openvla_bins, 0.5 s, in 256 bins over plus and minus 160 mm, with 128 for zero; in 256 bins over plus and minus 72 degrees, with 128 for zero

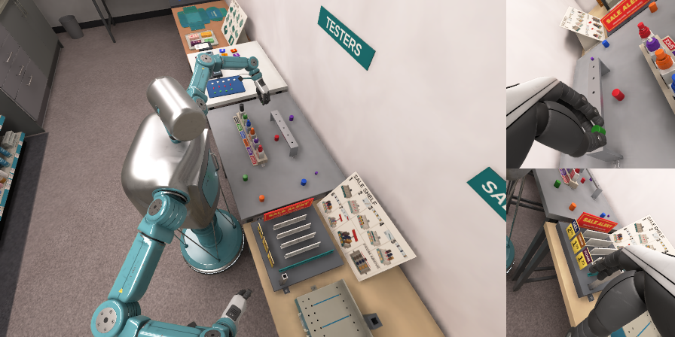R -55 478 797, 2 56 83, 54 -70 47, 96, tips 15 -12 123, 24 105 124, 4 106 125. L 61 -402 1418, 8 60 80, -66 -57 49, 7, tips 15 -36 124, 24 -58 126, 7 -57 125. Base. Camera 1114, -2 -56 -83

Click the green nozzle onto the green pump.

128 128 128 128 128 128 255 128 128 128 128 128 128 128 128 128 88 139 120 129 164 182 0 128 128 128 128 128 128 128 128 128 128 128 128
